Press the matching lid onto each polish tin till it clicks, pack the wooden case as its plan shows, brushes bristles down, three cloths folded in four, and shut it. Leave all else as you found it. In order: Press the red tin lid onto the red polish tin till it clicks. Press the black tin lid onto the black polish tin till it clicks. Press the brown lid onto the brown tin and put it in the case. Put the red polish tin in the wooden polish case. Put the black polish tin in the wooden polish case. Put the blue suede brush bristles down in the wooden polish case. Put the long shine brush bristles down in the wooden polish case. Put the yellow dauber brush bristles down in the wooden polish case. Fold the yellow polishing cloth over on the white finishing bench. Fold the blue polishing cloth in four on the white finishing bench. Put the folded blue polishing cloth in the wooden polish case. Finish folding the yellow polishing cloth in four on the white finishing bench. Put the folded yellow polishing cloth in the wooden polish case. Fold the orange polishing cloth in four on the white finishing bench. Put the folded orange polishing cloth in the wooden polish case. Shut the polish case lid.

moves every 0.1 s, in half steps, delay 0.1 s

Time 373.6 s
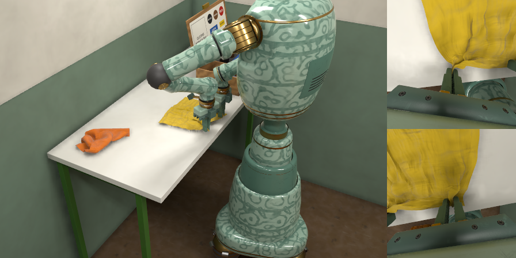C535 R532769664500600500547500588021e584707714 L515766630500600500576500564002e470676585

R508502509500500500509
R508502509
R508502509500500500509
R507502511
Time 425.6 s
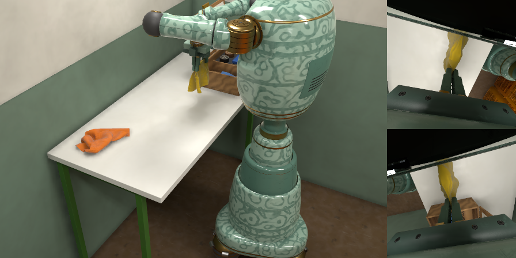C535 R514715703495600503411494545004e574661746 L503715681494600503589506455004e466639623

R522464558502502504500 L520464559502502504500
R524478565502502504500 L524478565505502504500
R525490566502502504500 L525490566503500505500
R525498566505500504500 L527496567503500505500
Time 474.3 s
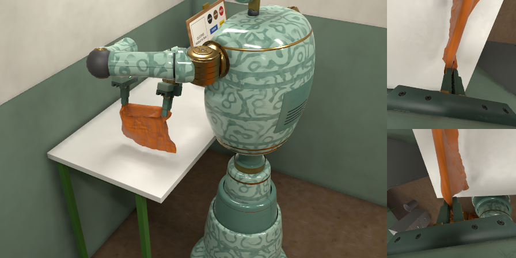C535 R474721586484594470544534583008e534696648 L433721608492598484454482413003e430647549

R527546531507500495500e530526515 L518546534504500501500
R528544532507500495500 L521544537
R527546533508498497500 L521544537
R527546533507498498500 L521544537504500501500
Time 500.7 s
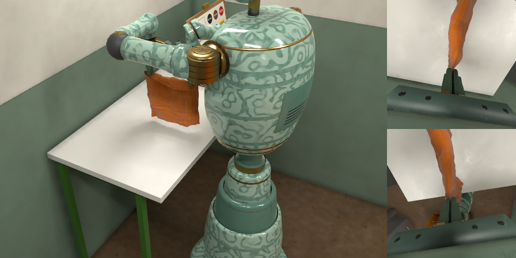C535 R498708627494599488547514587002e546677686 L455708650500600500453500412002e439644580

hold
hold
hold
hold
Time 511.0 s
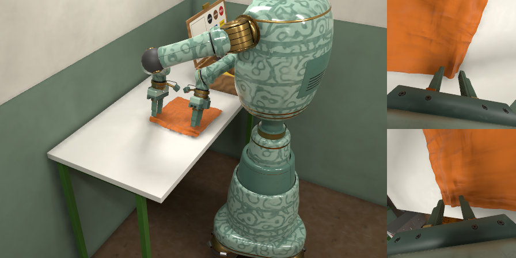C535 R502759632482592466543539581036e565698699 L458759655491598483454480414035e464668602

R517464533523500488500 L522462532514500493500
R520470541526500485504 L524470539512500492503
R525476545527500484500 L528474545512500492500
R525476548527500484500 L528474545512500492503
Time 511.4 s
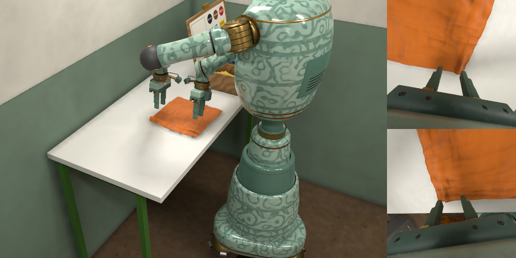C535 R506752640490598482546520586043e561692702 L463752663496600492453491412042e463666602

R525478542526500485500 L526478541511500493500
R520480535522500487503 L523480535510500495500
R515486526516500490500 L518486526508500497500
R510490516510500495500 L511492515
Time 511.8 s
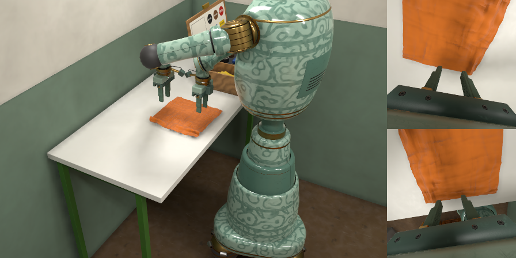C535 R510748648499600498548502588046e558688703 L468748670500600499453499412045e463665604

L505496507
R503498503501500498500
R502500501
hold
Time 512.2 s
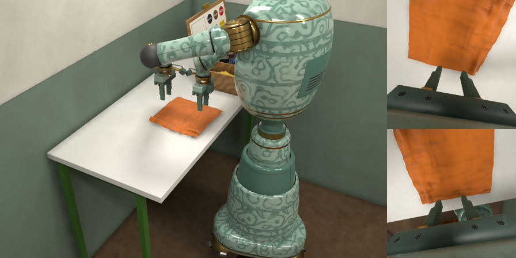C535 R510748648500600500548501588046e557687703 L468748671500600499453499412045e463665604

L501500498
R501506498 L501504498
R503514500 L502512501
R503526503 L502526504
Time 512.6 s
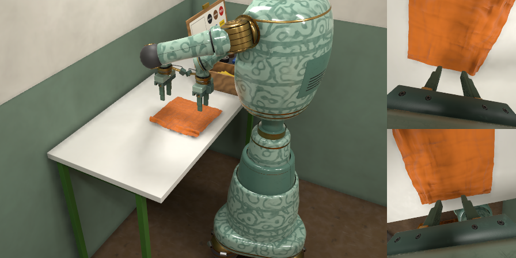C535 R510749648500600499548500588046e558688703 L468749671500600499453499412045e463666605

R502538504500502500500 L505538507501502498500
R505550504 L505550510
R505554504502502501500 L503554508502504501500
R505552504502502501500 L503552508
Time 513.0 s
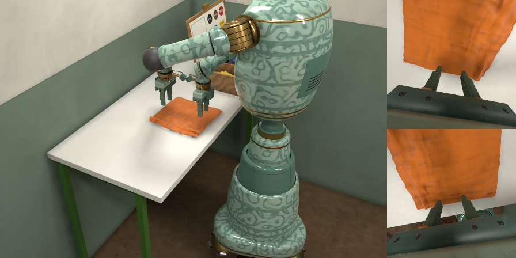C535 R511761649500600500549500587046e560692701 L469761673500600500451500413045e465672608

R505544504500502500500 L503542508
R503532503500502500500 L503530505501502498500
R500518503 L503518503
R500508500 L502508501
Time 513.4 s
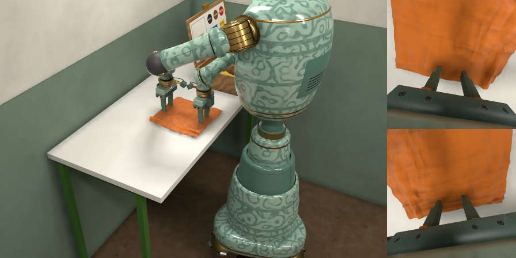C535 R511766650500600500550500587046e562694699 L470766674501600500450501413045e467676610

L502502501
hold
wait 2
R502502501 L500500500
R502504501 L500504500
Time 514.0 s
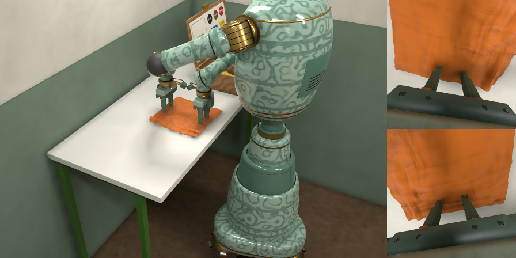C535 R511767650500600500550500587046e562694699 L469767674501600500450501413045e468676610

R500506500 L500506500
R501506498 L501504498
R501504498 L501504498
R500504500 L501506498
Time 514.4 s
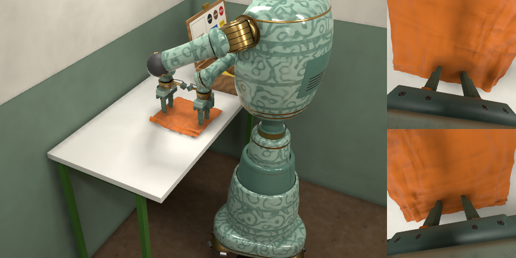C535 R511768650500600500550500587046e562695698 L470768674501600501450501413045e468677611

R500504500 L500506500
R501506498 L500504500
R503506500 L500504500
R503506500 L501506498
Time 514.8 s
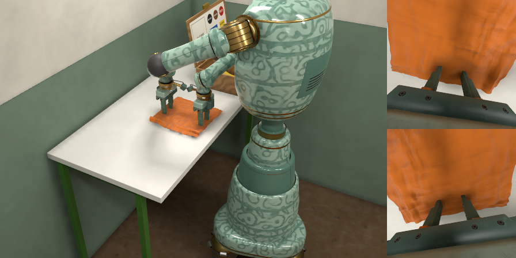C535 R511769650500600500549500587046e562695698 L469769674500600500450501413045e468678611

hold
hold
R502506501500500500495 L501504498500500500496
hold
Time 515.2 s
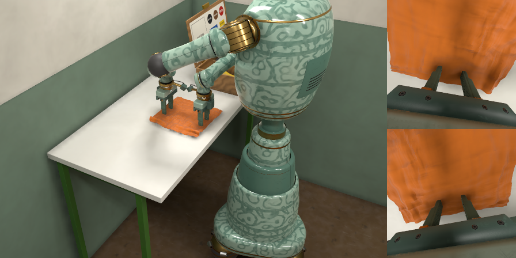C535 R511769650500600500549500587041e562695698 L469769674500600500450500413041e468678611

hold
hold
R502504501498502499496 L502504501500500500495
hold
hold
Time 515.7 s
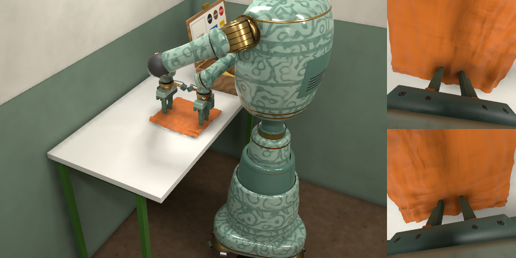C535 R511769650500600500550500587037e562695698 L469769674500600500450500413036e468678611

L501506498
R500506500500500500496 L501504498501500498497
hold
hold
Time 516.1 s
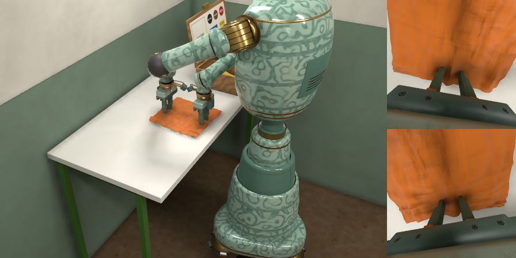C535 R511769650500600500550500587033e562695698 L469769674500600501450500413033e468678611

hold
R502504501500500500496 L501506498500500500495
hold
hold
L503504500
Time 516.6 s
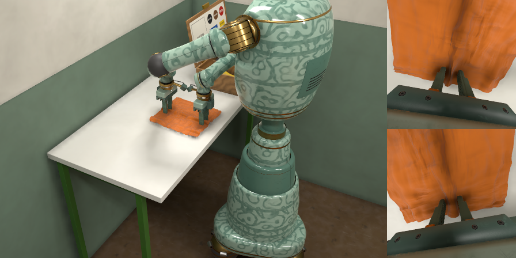C535 R511769650500600500550500587029e562695698 L469769674499600500450500413029e468678611

R502506501500500500496 L501504498500500497496
hold
L500506500500500500500
hold
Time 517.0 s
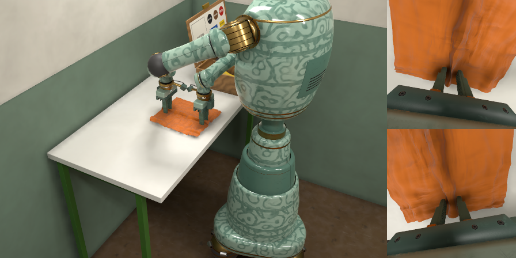C535 R511769650500600500549500587025e562695698 L469769674500600500450500413025e468678611

R500506500500502500495 L501504498500500500496
hold
R502504501
L501506498
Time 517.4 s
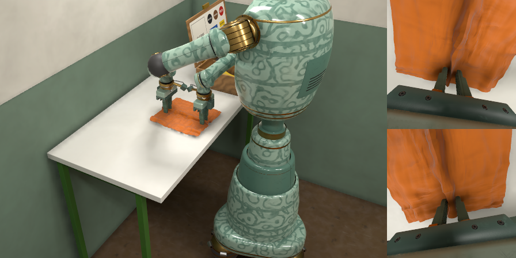C535 R511769650499600500550500587020e562695698 L469769674500600500450500413021e468678611

R502506501498500499497 L501506498500500500496
hold
L501504498
hold
R502504501500500500495 L501506498501500498496
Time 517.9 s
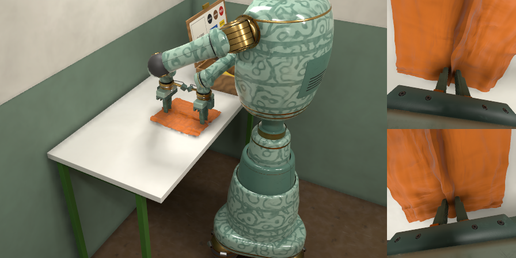C535 R511769650500600500550500587018e562695698 L469769674500600500450500413017e468678611

hold
hold
R500506500
R500506500500500500494 L503504500498500499493
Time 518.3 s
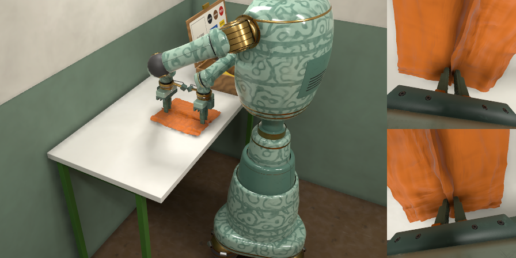C535 R511769650500600500550500587013e562695698 L469769674500600501450501413013e468678611

R502506501500500500494 L501504498498500499493
R502506501501500498495 L500506500500500500495
R502506501501500498495
R503504500
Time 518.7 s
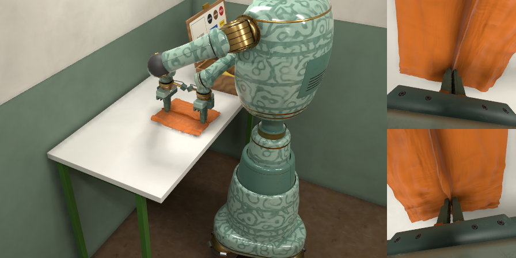C535 R511769650500600501549500587002e562695697 L470769674500600501450500413002e468678611

hold
L501504498
R503506500
hold
hold
L500506497
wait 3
L501504498
hold
R502504501
L501506498
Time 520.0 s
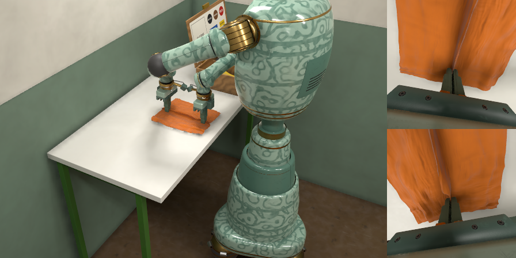C535 R511769650500600500549500587002e562695697 L470769674500600501450501413002e468678611

hold
R503506500
hold
L500504497
hold
hold
L501506498
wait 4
L501504498
R502504501
hold
hold
R503506500 L501506498
hold
hold
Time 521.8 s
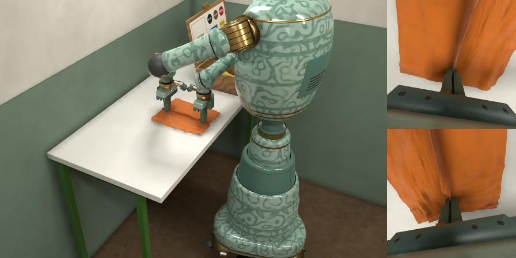C535 R511769650500600500549500587002e562695697 L470769674500600501450501413002e468678611

hold
hold
L501504498
hold
R502504501
L501506498
hold
R503506500
hold
L501504498
hold
hold
L501506498
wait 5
R503500500 L500500497
R503492500 L500492497
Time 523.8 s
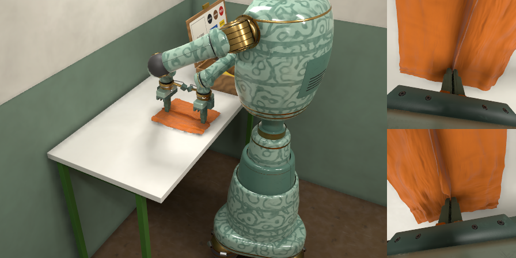C535 R511769650500600500549500587002e562695698 L470769674500600501450501413002e468678611

R503478500 L500478497500498500500
R503464500 L501464498
R501454498 L501454498
R501450498 L501448498498498499500
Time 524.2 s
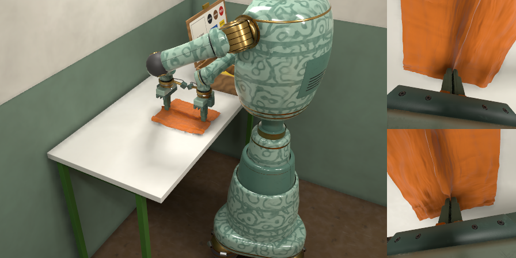C535 R512764650500600500549500587002e562693700 L470764673500600501451501413002e466674609

R503448500500498500500 L500448497
R503446500 L500446497
R504446498 L501446498500498500500
R503448497498498499500 L503446497
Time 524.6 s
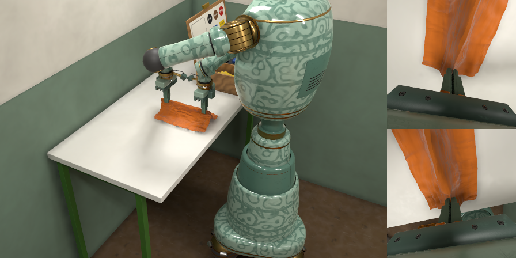C535 R512751650500600500549500587002e559689704 L470751673500600500452500412002e464668606

R503448500 L500446497
R503448500 L501448498498498499500
R503452500 L501452498
R501458498 L501458498
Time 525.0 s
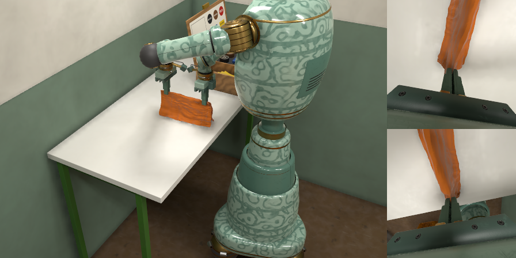C535 R512742650500600500548500588002e557684707 L470742672501600500453500412002e462663604

R503470497500498500500 L501470498
R501482498 L501482498
R501492498
hold
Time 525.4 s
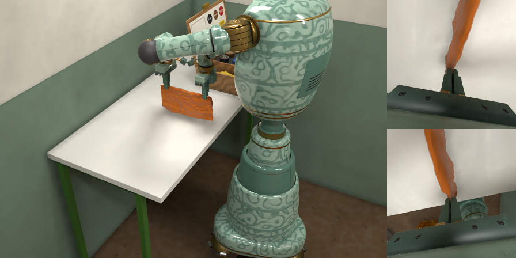C535 R513736649500600500547500588002e556682708 L470736672501600500453500412002e462660603

hold
L500498500
hold
hold
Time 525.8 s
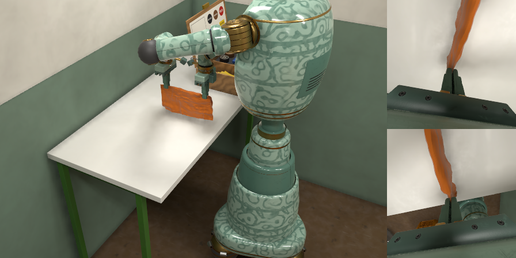C535 R513736649500600500547500588002e556682708 L470736672501600500453500412002e462660603

hold
hold
hold
hold
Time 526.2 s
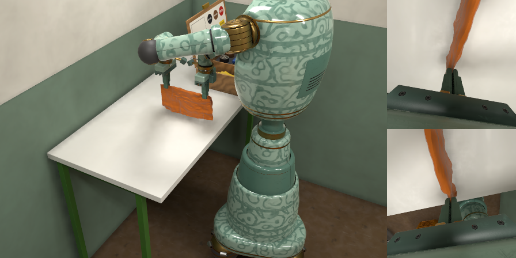C535 R513736649500600500547500588002e556682708 L470736672501600500453500412002e462660603

hold
hold
hold
hold
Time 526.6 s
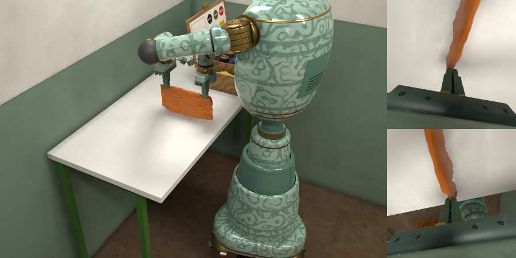C535 R513736649500600500547500588002e556682708 L470736672501600500453500412002e462660603

R503502503 L503504503499498502500
R506508505497500500500 L506508505497498503500
R511516512495500503500 L509516511496500505500
R514524517490500505500 L514522517493500505500
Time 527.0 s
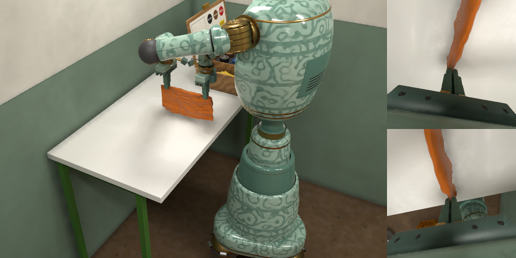C535 R514739651499600497547503588002e557684710 L471739674499600497453497412002e462661606

R517530523489500507500 L517528523492500506500
R519532527489500507500 L519532527492500506500
R519534530489500507500 L519534530492500506500
R519532530490500505500 L519532530493500505500
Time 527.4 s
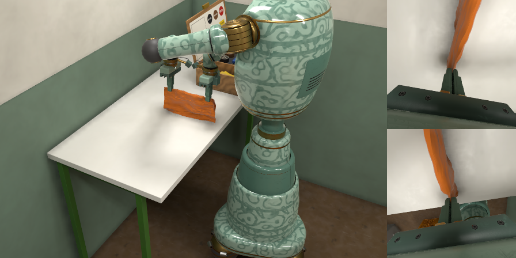C535 R517745656495599490547511588002e566690718 L474745679495600492454491412002e465665616

R519532530490500505500 L519532530493500505500
R519532530490500505500 L519532530493500505500
R521532531490500505500 L519532530493500505500
R521532531492500503500 L518530531495500503500
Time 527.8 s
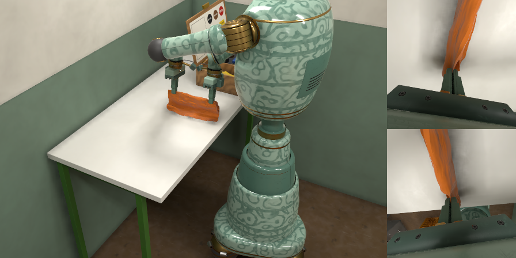C535 R522752663491598482546520586002e575696725 L479752686492599486454484413002e469669627

R521530531492500503500 L520530533495500503500
R520530533492500506500 L521528531493500505500
R521530534492500506500 L522528532493500505500
R521528534492500503500 L521526534493500505500
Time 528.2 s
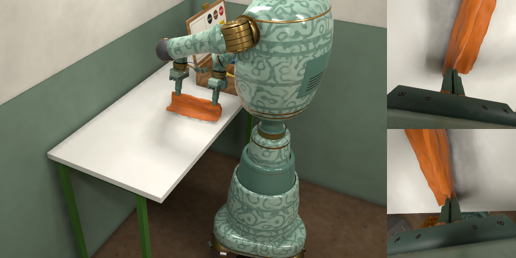C535 R526759670487596477545526585002e586699730 L483759693490598481455479414002e476674637

R521526534492500503500 L521526534495500503500
R520524535493500505500 L520524533495500503500
R520522533493500505500 L518522531495500503500
R518520526495500503500 L516518527496500505500
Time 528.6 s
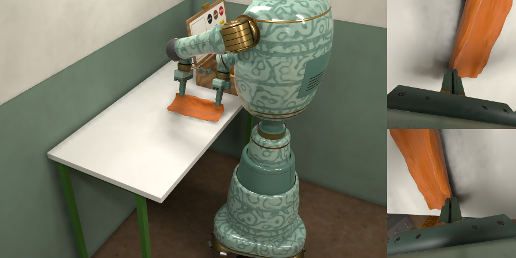C535 R529763676485595472545532584002e595701734 L486763699488597477455474414002e486678647

R513514519496500502500 L513514519497500503500
R507508511 L507508511
R502502504 L503504505
R502500501499500502500
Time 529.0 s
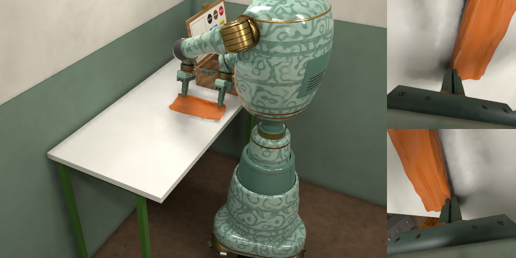C535 R531765679484594470544534583002e598701736 L488765702487596476455473415002e491680651

L500500500499500502500
hold
hold
R500500500500500500510 L500498500500500500510
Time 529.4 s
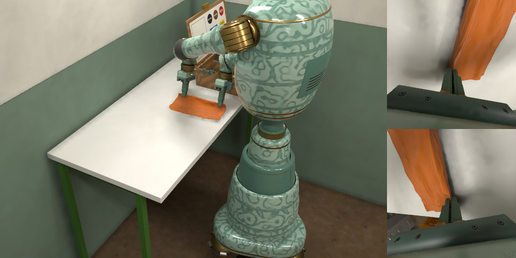C535 R531765679484594470544534583002e599701736 L488765702487596475455472415002e492680651

hold
hold
L501500498
hold
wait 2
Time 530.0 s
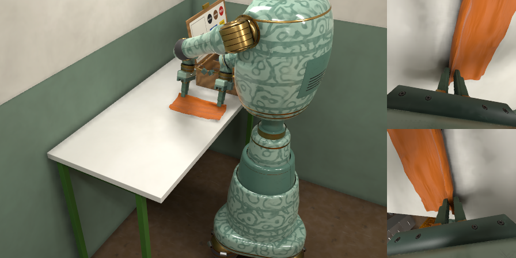C535 R531765679484594470544534583012e599701736 L488765702487596475455472415012e492680651

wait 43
R501498498500500500508 L500498500500500500508
hold
hold
R500500500
hold
hold
R502498504504500498500 L503500505504502498500
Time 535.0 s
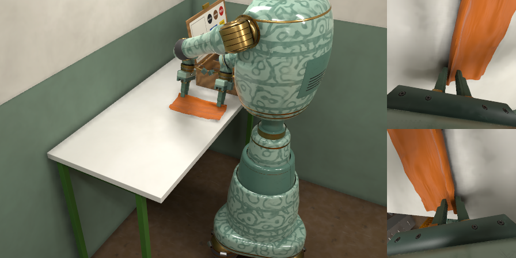C535 R531765679484594470544534583020e599701736 L488765702487596475455472415020e492680651

R507496511507500495500 L507496511508502497500
R510488516512500492500 L511488518511500493500e485486493
R512478520519500490500 L512476520516500490500
R507462516522500490500 L508464515519500490500
